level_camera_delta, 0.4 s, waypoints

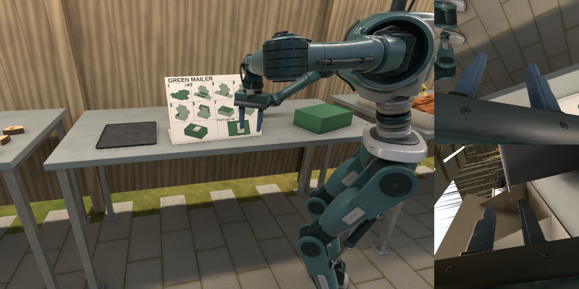R 139 391 1377, -95 6 -31, 6 100 3, 30. L 119 320 847, 0 100 -1, -91 1 42, 50. Base. Camera 475, 0 42 91, 100 -1 0

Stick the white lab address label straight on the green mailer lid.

R475504492500501500500 L500500500500499501500 B500500500
